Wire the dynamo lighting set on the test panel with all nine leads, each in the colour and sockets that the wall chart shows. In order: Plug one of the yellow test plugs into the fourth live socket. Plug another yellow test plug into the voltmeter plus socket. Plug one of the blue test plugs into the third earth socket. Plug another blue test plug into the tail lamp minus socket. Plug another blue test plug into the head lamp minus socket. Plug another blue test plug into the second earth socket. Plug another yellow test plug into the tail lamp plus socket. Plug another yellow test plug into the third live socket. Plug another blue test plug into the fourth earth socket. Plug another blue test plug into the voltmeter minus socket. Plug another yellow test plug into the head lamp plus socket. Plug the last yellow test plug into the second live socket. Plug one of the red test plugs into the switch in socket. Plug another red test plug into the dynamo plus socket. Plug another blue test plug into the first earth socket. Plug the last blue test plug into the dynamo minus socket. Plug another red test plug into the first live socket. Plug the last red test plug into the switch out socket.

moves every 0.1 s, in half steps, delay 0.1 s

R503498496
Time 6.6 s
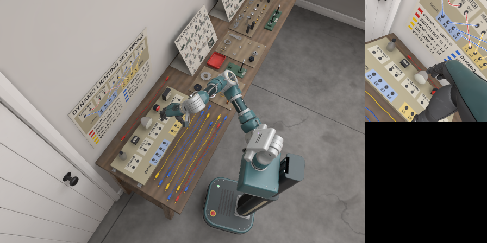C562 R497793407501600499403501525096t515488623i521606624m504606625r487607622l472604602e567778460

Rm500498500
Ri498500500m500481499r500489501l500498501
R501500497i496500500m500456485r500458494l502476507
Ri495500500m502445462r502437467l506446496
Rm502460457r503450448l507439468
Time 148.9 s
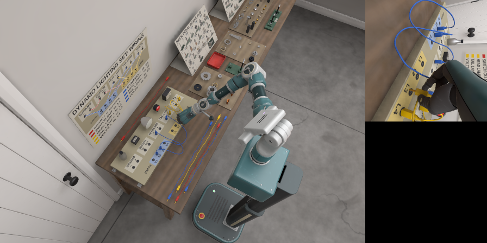C562 R506856445454579541438505421000t516536624i516559625m507545565r490542558l478541552e599758457

R490498506501502502500
R496500500502502503500
R502502495505500509500
R505502493511498515500
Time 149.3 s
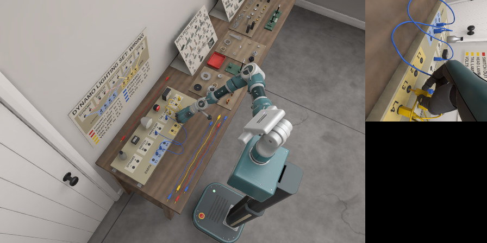C562 R504856446453578542438504422000t516536624i516559625m507545565r490542558l478541552e599759457

R511504491512500521500
R510504490515500526500e566570475
R514506492516500528500i501493498
R510504490515500526500i501494498
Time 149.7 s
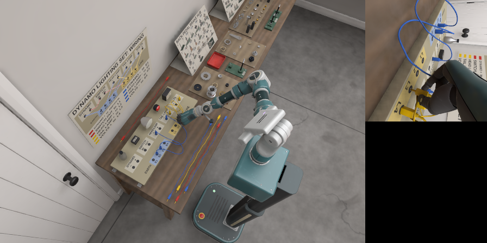C562 R505857446441565548438502422000t516537624i516559625m507545565r490542558l478541552e609770454

R509502491510500517500t500508498i501492498
Rt500509497i501491497m500500499r500501499
R497498495t500507498i501492498l500501499
Rt500506498i501494498
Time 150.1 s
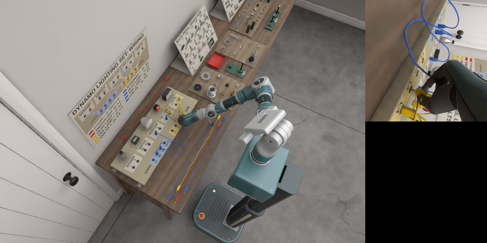C562 R506857445435556551438499422000t516537624i516560625m507545564r490543557l478541552e616778450

Rm499500501l501500500
R502498495r500499501l501499501
hold
Rt500508498i501491498
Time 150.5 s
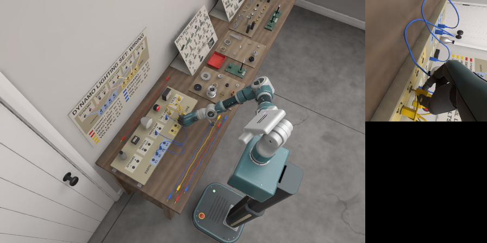C562 R506857445435556551438499422000t516537624i516560625m506545565r490542557l478541552e616778450

R501500497t500513496i502486496
R501502497t501515495i503484494m500500499r500501499
R503506498t501515495i503483494l500501499
R503512498t501517494i503482493m500500499r500501498
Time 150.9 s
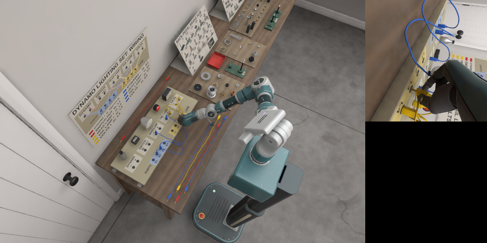C562 R506857446435556551438499422000t515538624i516559625m506545564r490543558l478541552e615778450

R503518498t502520492i504479491
R504522500t503524490i505475489m500500499
R504522503t503526488i504472487
R506520506t506529486i504469484
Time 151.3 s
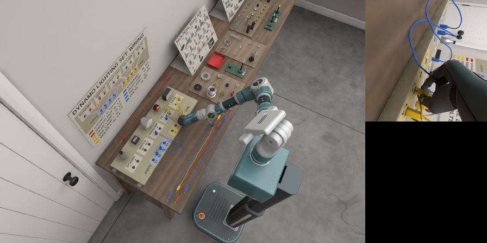C562 R506860446434556551438499422000t513539624i516559625m506545563r490543556l478542551e615779449

R506522506t507532484i507467483
R504522507
R507522505i507466482
R509522504502502495500
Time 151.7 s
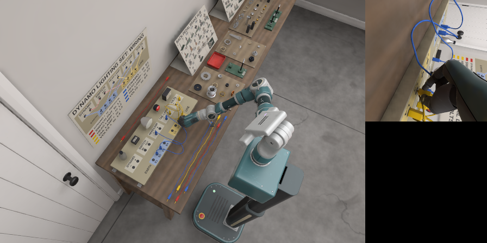C562 R506860446434555551438498422000t510540623i516560626m506545563r490543556l478542551e614779449

R509520504
hold
R507518505
hold
R507516505t509530485i507466483
R503508501t508520491i505475489m500500502r500499502l500500501
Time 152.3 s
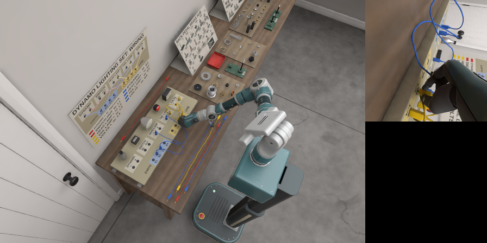C562 R507861445434555551438498422000t510540623i515560626m506545563r490543556l478542551e614780449

R501500497t506503499i501491497m500499507r500499504l501499503
R500500496t505491501i500502499m500497508r500498505l501498505
R501498497t505491502i500503500m500500508l501498507
R500484496t504491501i500503500
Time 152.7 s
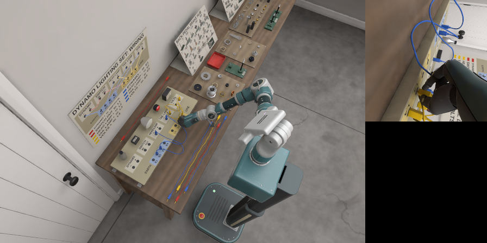C562 R507861445435556551437499422000t513537623i515561625m506543569r490542560l479541554e615780449

R497468495t501496501m500501503r500500502l500499503
R494466494r500500502
R492472493i500499500r500500502
R493484492t499501500r500500502
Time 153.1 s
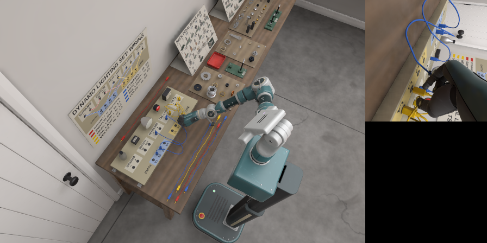C562 R507856446436556552437500422009t516530625i515564625m506543574r490541563l478539559e616778450

Rr500500502
hold
Rt500504500i500496500r500499501
Rt500506500i500495500
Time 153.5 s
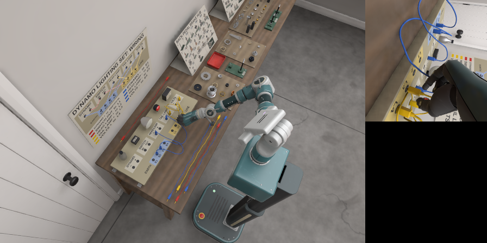C562 R506855445436556552437500422008t515530625i516563626m506543574r490541565l479539559e616777450

Rt500506500i501494500
Rt500506500i501494500
Rt500506500i501494500
hold
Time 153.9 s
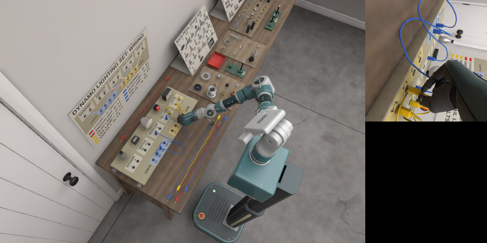C562 R506855445436556552437500422000t515537625i516557626m506543574r490540566l479539559e616777450

Rt501507497i501493497m500500499
Rt501516494i502484494m500500497r500500497l501501498
Rt501516494i502484494
R500502496t501513496i502487496m500500497r500500497l501500497
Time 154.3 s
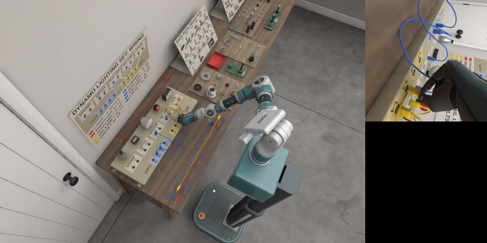C562 R506855445436556552437500422000t515539625i516555626m506543572r490540564l479539558e616777450

R500506496m500500497r500500497l500500498
R503510496t501514495i502486495m500500497r500500497l500500498
R504514500t502516494i503484494m500500497r500500497l500500498
R504518500t502519493i503481492m500500497r500500497l501501498
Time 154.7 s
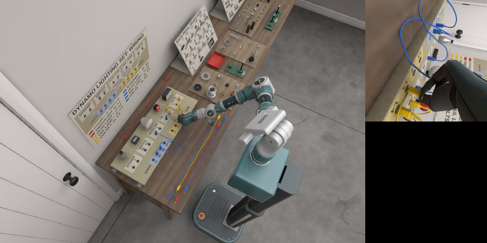C562 R506855445435556552437500422000t514539625i516555626m506543569r490540561l479540555e616778450

R505522502t503520492i504479491m500500497l500501498
R507528501t502522491i501477489m500500497r500501498l500501498
R507528505t501518493i497484493m500501498
Rt503512496i500489496r499502500l500501499
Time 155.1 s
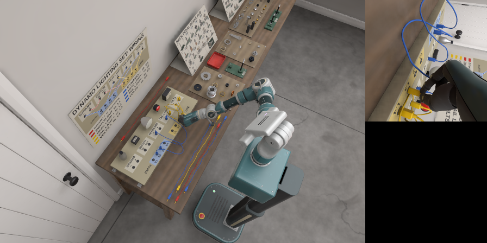C562 R506856445434555552438499422000t513541624i518553626m506544565r491540558l479541553e616779449

Rt502508498i498492497m500500502r499501501l500500501
Rm500500503r500501502l500499502
Rm500500504r500500503l501499503
R495506507i501492497m500500503
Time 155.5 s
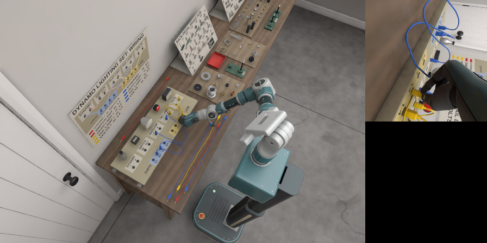C562 R507858444435556551438499422000t509543623i516554626m506544567r490542559l478540554e616779449

R497502502t506500500i501497499m500500503r500500502
R501498497t506490501i500506500m500499504r500500502l500499502
R500498496t506485501i499512500m500500505r500500503l500498503
R501494493500500500500t503485500i498512499m500500504
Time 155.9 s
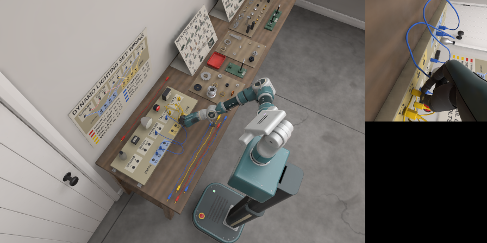C562 R508858445436556552437500422000t514538624i516557626m506543571r490541562l479539556e617779449

R507476484498500501500t500492500i498509499r500500502l500500502
R515458469490504503500i500503500r500500502
R513442438474510507500l500501501
R506436405460516511500i500499500r500499501
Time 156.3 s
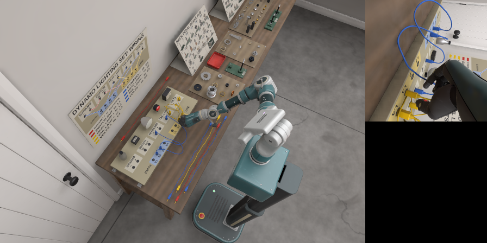C562 R509853441436558550436495423013t515527624i515567625m506544574r490541565l478539559e619776450

R497444380448522513500
R489460366442524512500
R484474360440526508500
R482482361438528505500
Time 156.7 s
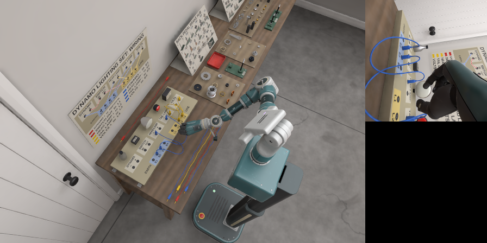C562 R509843416438570536427464442013t515527624i515566625m506544574r490540566l478539559e620777449

R480490362439530502500e461576467
R479496363439528497500e453584457
R479502363442528494500e450590443
R479508363441528489500e453594428
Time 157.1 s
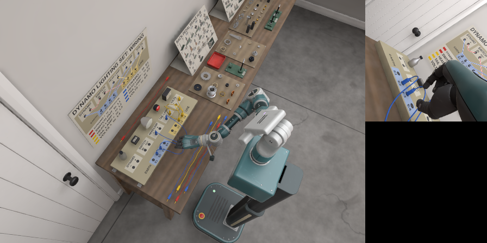C562 R505842387443581514418447479013t515527624i515566625m506544574r490540566l478539559e612792442

R479510363442528487500e450592415
R478516366442526482500e452586406
R477524369443526479500e455578399
R476530371443524477500e459566394
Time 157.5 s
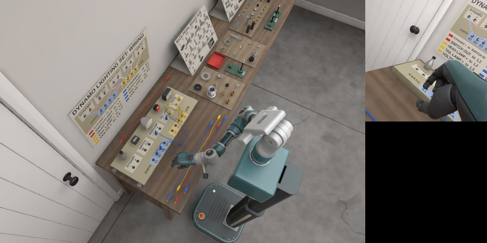C562 R501845359454588489412456517013t515527624i515566625m506544574r490540566l478539559e602812425

R477540377444522474500e466554398
R480548390446520473500e472540408
R482560414450516473500
R485562440460510477500
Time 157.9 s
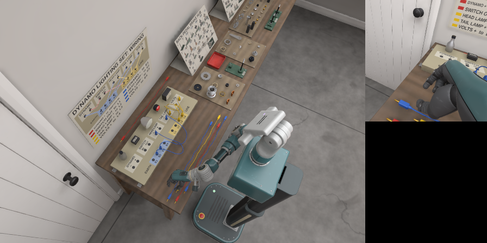C562 R497854333466585460411485543013t515527624i515566625m506544574r490540566l478539559e594824403

R491554471476506486500
R496536489490502494500
R499518498496500497500
hold
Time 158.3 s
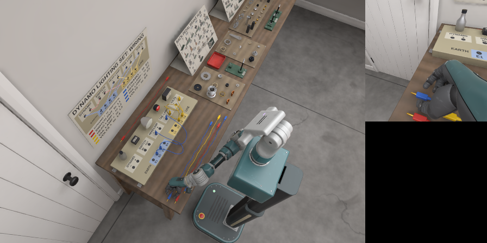C562 R495864327472581448412500547013t515527624i515566625m506544574r490540566l478539559e592826396

hold
R501500497
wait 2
R501502497
R502502499
hold
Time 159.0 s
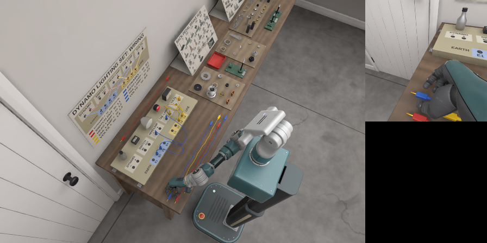C562 R495864328473581448412501547013t515527624i515566625m506544574r490540566l478539559e592826396

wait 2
R500502496
R496506497501502502500
R495510498
R495510498501502502500
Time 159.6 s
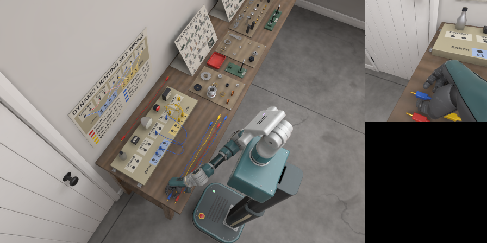C562 R494865328472581448412501548013t515527624i515566625m506544574r490540566l478539559e592826396

R496510497
R498510497
R499512498
R501512497
